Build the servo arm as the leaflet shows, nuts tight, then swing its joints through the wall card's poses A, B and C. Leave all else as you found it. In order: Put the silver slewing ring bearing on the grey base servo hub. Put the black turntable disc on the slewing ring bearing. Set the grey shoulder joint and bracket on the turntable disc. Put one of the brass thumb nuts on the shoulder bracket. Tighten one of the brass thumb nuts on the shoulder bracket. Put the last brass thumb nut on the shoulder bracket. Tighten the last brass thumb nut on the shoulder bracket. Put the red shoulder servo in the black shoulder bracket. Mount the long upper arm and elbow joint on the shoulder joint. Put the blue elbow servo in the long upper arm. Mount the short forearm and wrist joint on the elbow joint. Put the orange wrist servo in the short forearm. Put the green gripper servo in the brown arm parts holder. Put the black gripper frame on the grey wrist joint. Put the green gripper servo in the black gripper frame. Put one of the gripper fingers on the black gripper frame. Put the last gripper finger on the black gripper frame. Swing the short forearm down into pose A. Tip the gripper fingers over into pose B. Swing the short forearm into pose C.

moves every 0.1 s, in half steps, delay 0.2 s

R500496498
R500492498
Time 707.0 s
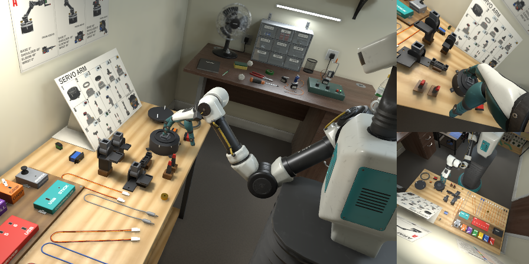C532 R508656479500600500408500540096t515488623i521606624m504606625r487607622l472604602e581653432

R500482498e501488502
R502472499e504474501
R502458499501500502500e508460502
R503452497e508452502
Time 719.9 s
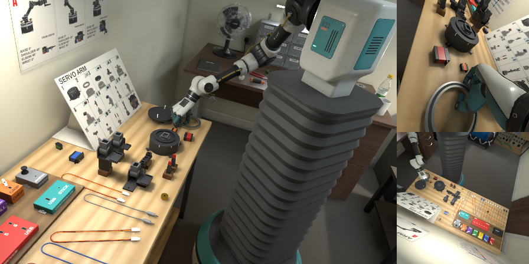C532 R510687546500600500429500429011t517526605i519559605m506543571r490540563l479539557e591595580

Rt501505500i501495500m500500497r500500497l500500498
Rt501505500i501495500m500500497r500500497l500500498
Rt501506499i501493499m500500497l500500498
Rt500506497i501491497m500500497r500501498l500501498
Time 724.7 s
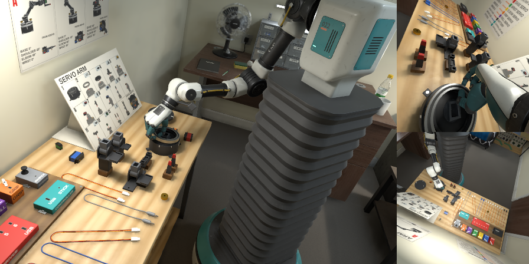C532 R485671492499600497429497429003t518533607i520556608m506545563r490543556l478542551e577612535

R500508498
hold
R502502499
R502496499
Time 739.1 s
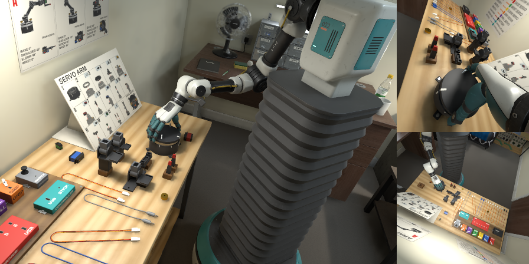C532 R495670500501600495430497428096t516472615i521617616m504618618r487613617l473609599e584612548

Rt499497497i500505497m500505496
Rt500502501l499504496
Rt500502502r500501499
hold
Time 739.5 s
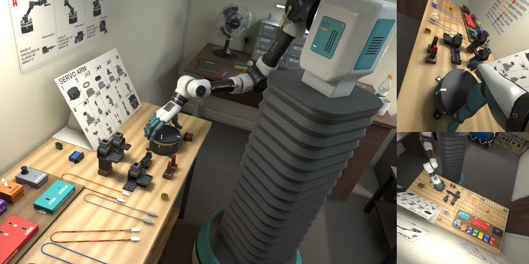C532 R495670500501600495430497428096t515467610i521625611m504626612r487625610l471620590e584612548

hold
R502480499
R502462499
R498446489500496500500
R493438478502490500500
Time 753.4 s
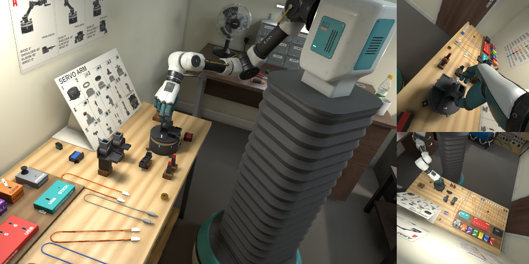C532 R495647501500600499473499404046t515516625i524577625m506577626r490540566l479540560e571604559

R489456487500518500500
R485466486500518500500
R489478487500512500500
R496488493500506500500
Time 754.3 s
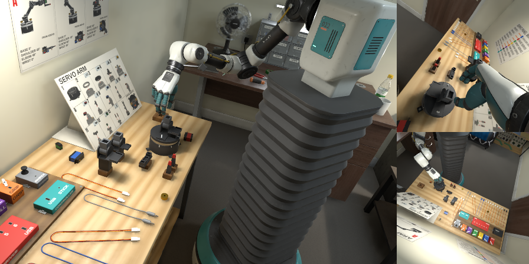C532 R492638499500600499461499408046t515516625i524577625m506577626r490540566l479540560e569603558

Rt500478500i494521500m499470469
Rt500477498i494518498m500476460
Rt500484497i495514497m501487469
Rm501496484
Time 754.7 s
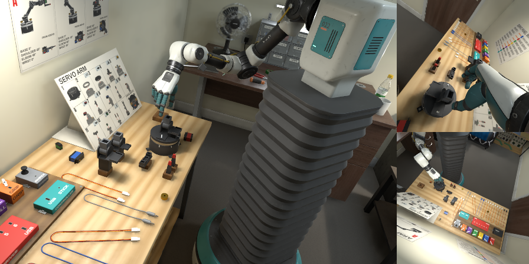C532 R492638499500600499461499408062t515496625i518598626m505547594r490540566l479540560e569603558

Rm500498493
Rt501499500m500500495
hold
Rm500500498 B500500503
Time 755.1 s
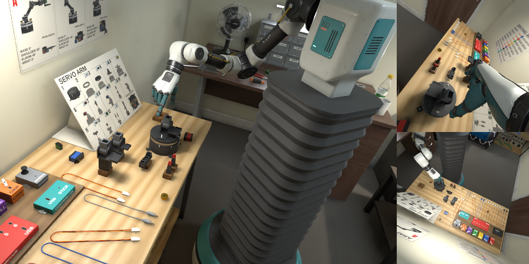C532 R492638499500600499461499408072t515488623i515606624m506543576r490540566l479540560e569603558

B499499514
B497498529
B495498543
B494497555
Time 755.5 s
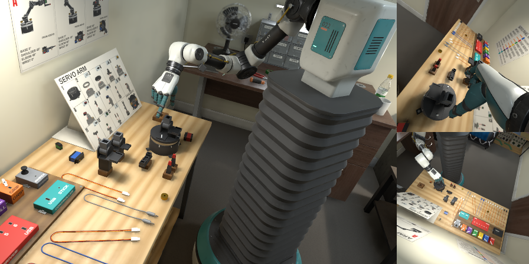C532 R492638494500600499464499407072t515488623i515606624m506543574r490540566l479540560e566603556

B493497566
B493496572
B493496575
B493496575
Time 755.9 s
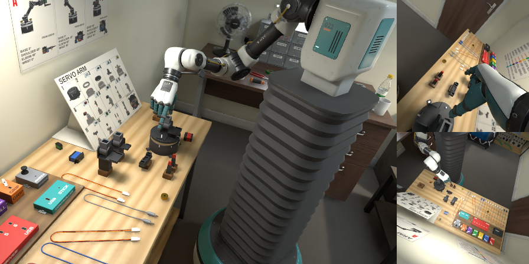C532 R495638473500600499482499402072t515488623i515606624m506543574r490540566l479540560e556603547

B493496570
B494496563
B495497553
B496498540
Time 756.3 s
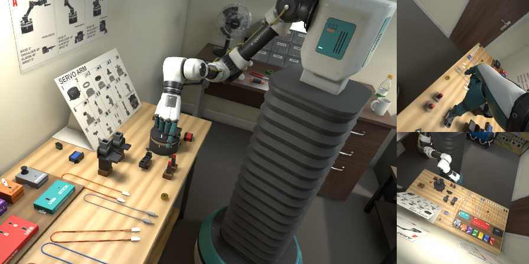C532 R502638449501600499502499400072t515488623i515606624m506543574r490540566l479540560e547603535

B497499524
B499500510
hold
hold
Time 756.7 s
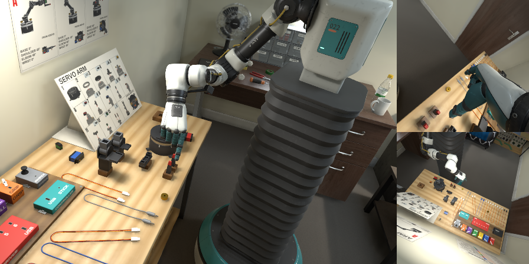C532 R507638441501600499511499401072t515488623i515606624m506543574r490540566l479540560e544603530

hold
R500514492500506500500
R496532481500514500500t500510502i500494502
R494554466500522500500t500517502i500488502
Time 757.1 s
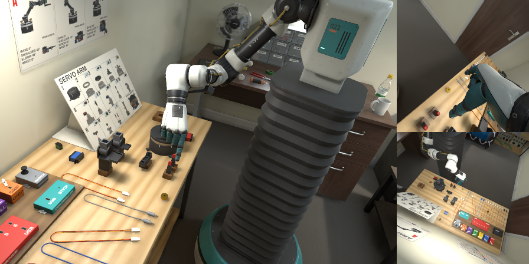C532 R506639440501600499509499400072t515488623i515606624m506543574r490540566l479540560e545604529

R490568456501530502500t500515501i500488501
R490582455501534502500t500510500i500489500
R491588459501534502500t500509499i500490499
R494586472501530502500t500512500i500488500
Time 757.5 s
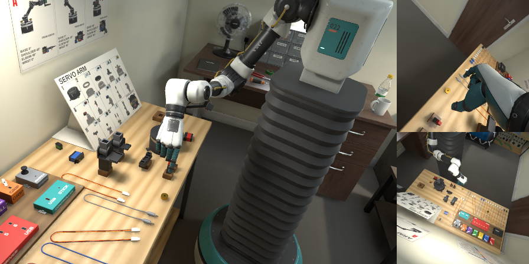C532 R504655432501600500488500401046t516506625i515590625m506543574r490540566l479540560e555610518

R496580483501524502500t500511500i500488500
R499564494500514502500t500503500i500496500
R500544500t500513498i501487499m500500498r500501498l500500498
R502522500t500502500i500497500m501500500r500501500l500499500
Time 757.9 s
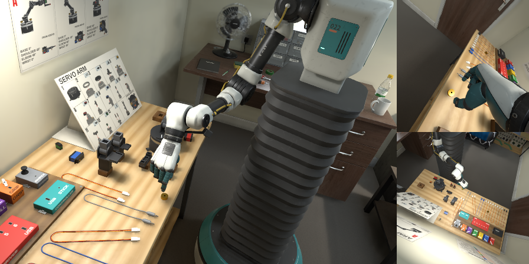C532 R503669429501600501474501403030t515516625i515579625m506543574r490540566l479540560e561611510

Rt500502500i500496500m500500501
Rt499496501i499503501m500500501r500500501l500500501
Rt500498500
Ri500501500
R500504500
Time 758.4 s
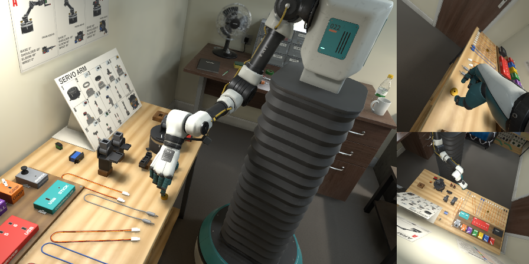C532 R503672429500600500474500403026t515519624i515575626m506543574r490541566l478539560e562612509

R500516500
R502526500
R502532500
R502532500
R502528500
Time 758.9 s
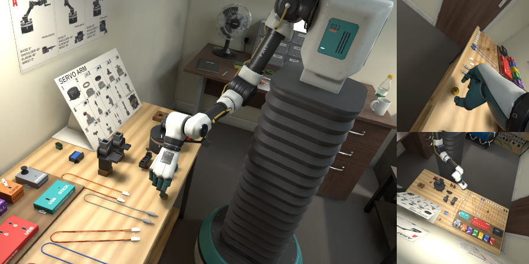C532 R503676429500600500474500403026t515518624i515575625m506543574r490541566l478539560e562611508

R502520500
hold
hold
hold
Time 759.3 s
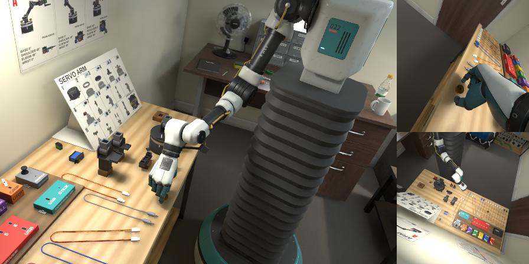C532 R503682429500600500474500403026t515518624i515575625m506543574r490541566l478539560e561611506

Rt500505500i500495500
hold
Rt500505500i500495500
Rt500504500i500495500
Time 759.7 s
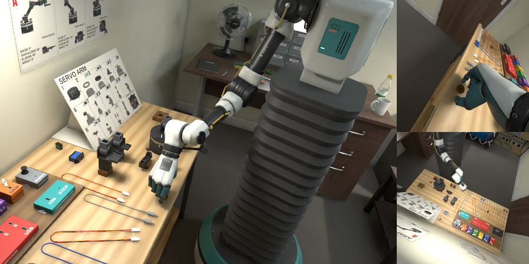C532 R503682429500600500474500403020t515523624i515571625m506543574r490541566l478539560e561611506

Rt500504500i500495500
Rt500504500i500495500
Rt500504500i500495500
Rt500504500i500495500
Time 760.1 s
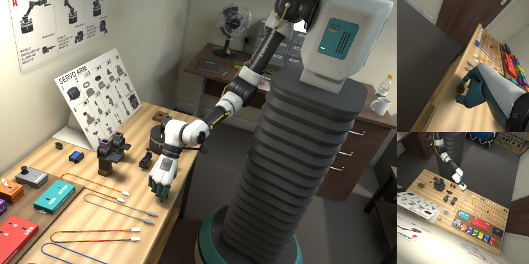C532 R503682429500600500474500403013t516526624i516566626m506543574r490541566l478539560e561611506

Rt499502500i499499500
Rt500504499i500495499
Rt500508498i501491497m500500497r500500497l501500498
Rt501511497i502488496
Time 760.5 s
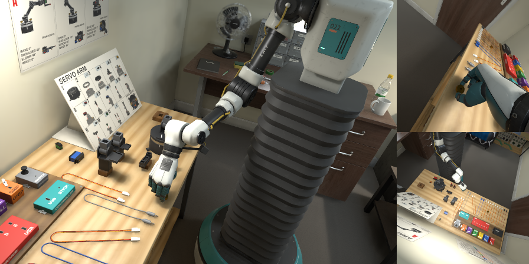C532 R503682429500600500474500403011t515528625i515564626m506543574r490541566l478539560e561611506

Rm500500497r500500497l501500497
Rt501512497i502488497m500500497r500500497
Ri502489497m500500497l501500498
Rm500500497r500500497l501500498
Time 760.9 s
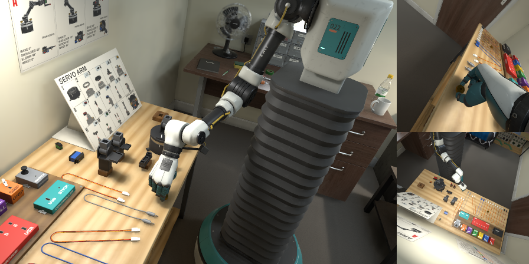C532 R503682429500600500474500403009t515529624i515562625m506544571r490541562l479539557e561611506

hold
Rm500500497r500500497l500500498
hold
Rm500500497r500501497l500500498
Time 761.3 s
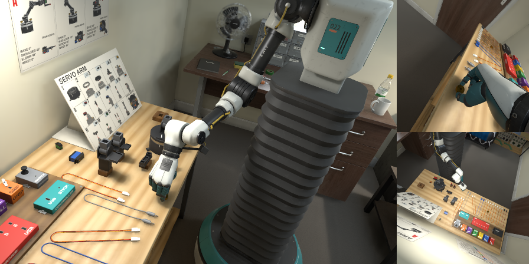C532 R503682429500600500474500403009t515529624i516562626m506544567r490540560l479539554e561611506

R502496499
Rm500501498l500501499
hold
Rm500501498r499501499l500501499
hold
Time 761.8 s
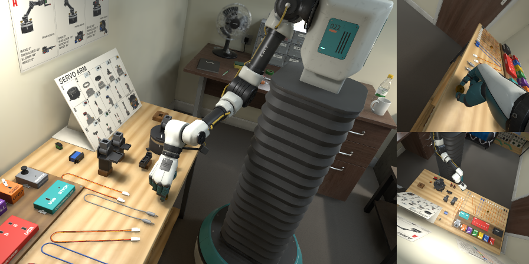C532 R503682429500600500474500403010t515529624i516562626m507545563r490542556l478541552e561611506

R502496499
R502482499r500501499l500501499
R502466500
R501456504500496500500
R500454508500490500500
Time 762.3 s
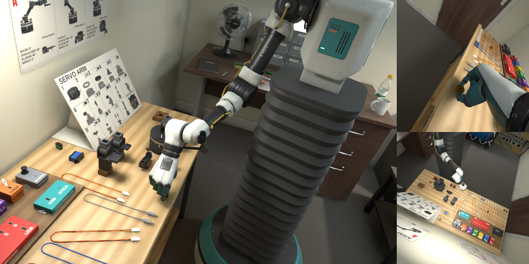C532 R503678429500600500474500403010t515529624i516562626m507545562r490542556l478542551e562611507

R495450521500480500500
R491448537500470500500
R486448550500462500500
R484452560500460500500
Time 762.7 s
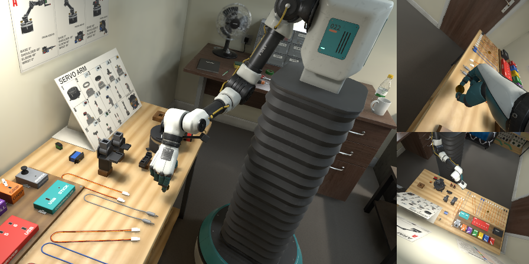C532 R502670432500600500486500401010t515529624i516562626m507545562r490543555l478542551e558611514

R484456566500460500500
R485460571500458498500
R485460571500458498500
R485462572500458498500
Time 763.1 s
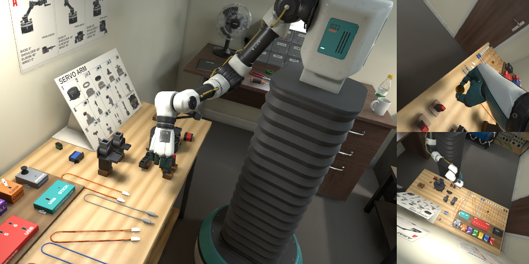C532 R499661445499600500514500401010t515529624i516562626m507545562r490543555l478542551e546605527

R485466571500460500500
R487468573500460498500
R488470575500460498500
R488470575500458498500
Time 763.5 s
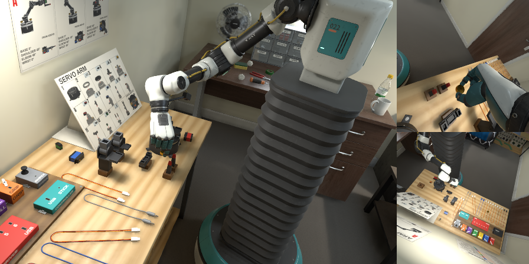C532 R496655460499600500541500409010t515529624i516562626m507545562r490543555l478542551e535595540

R488474575500460500500
R488478575500460500500
R490484576502460499500
R492490570500462498500
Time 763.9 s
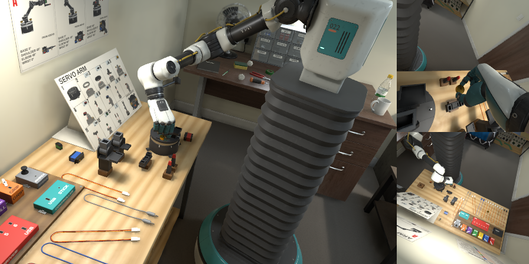C532 R494650475499600500565500424010t515529624i516562626m507545562r490543555l478542551e527582548

R494504558500468500500
R495516546500472500500
R500528527502482499500
R502532511502490499500
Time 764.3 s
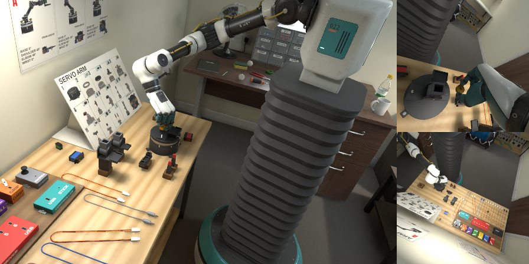C532 R492652488500600499582500443010t515529624i516562626m507545562r490543555l478542551e525578551

R502522500
hold
hold
hold
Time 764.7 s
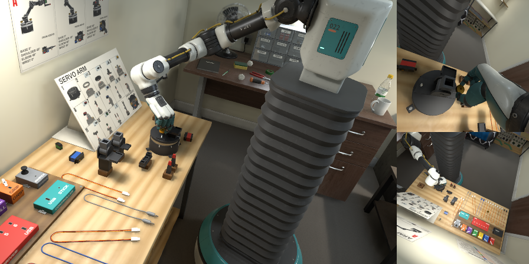C532 R492656489501600500584499445010t515529624i516562626m507545562r490543555l478542551e527583547

R502498500500502502500
R501502502
R501506504500502502500
R500508502
R500508500
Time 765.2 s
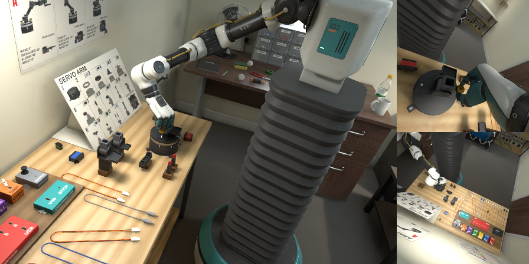C532 R492657489500600500583500445010t515529624i516562626m507545562r490543555l478542551e527582548

R502508499
R502508499
R502510499
R502496499
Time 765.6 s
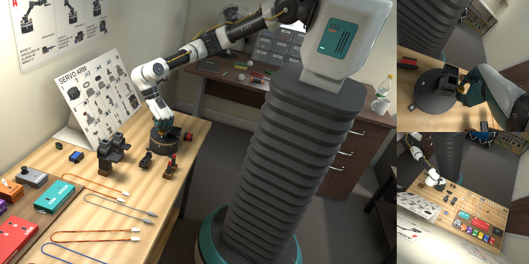C532 R492659490499600500583500444010t515529624i516562625m507545562r490543555l478542551e528584547

hold
hold
Rt502513497
hold
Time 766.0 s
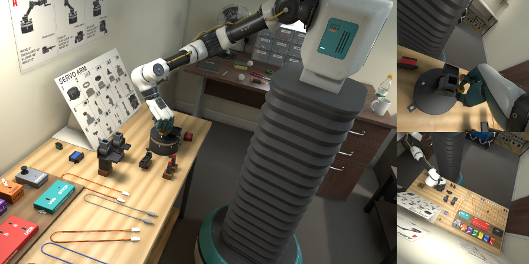C532 R492659490499600500583500444010t515529624i516562625m507545562r490543555l478542551e528584547

hold
R502490499
R502484499
R502484499
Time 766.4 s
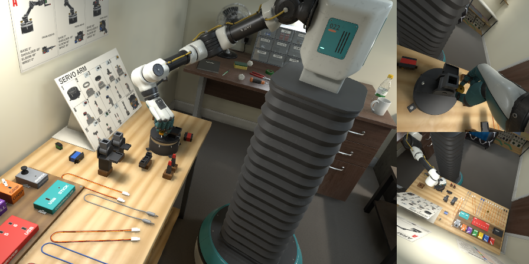C532 R492659490499600500583500444010t516529625i516562625m507545562r490543555l478542551e528584547

hold
hold
hold
R500500500
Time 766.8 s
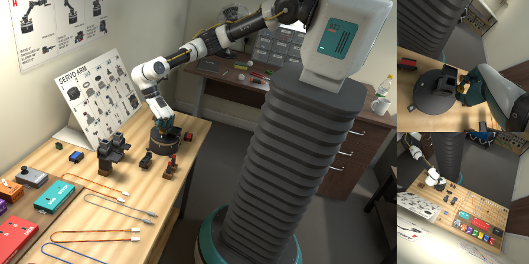C532 R492657489499600500583500444010t517529625i516562625m507545562r490543555l478542551e527583548

R500504500500500498500
R500508500
R500508498
R502510499t500512497
R502508499
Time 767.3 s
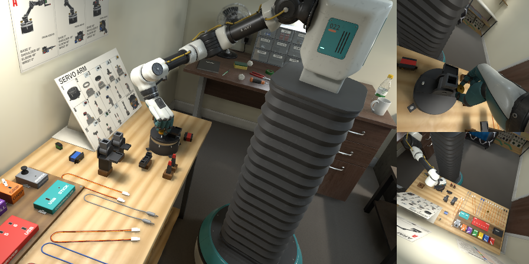C532 R491659490500600500583499444010t517529625i516562625m507545562r490543555l478542551e528584546

R502496500
hold
hold
hold
